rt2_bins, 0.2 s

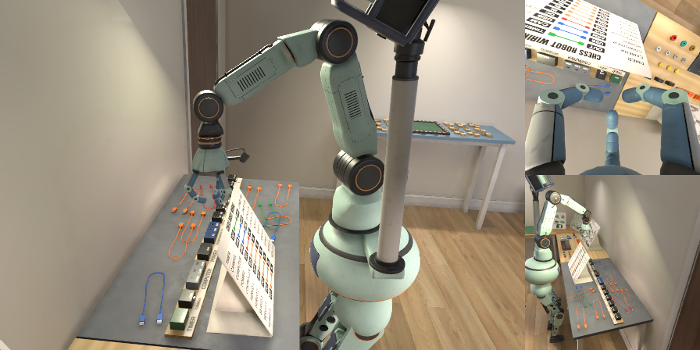R 388 165 352, -6 12 -99, 19 98 11, 30, tips 0 -23 133, 20 11 132, -20 12 132. Base. Camera 207 1064 843, 5 -91 -41, -100 -8 4

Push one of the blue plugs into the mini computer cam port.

0 148 137 92 137 136 111 200 128 128 128 128 128 128 128 128 128 128 128 128
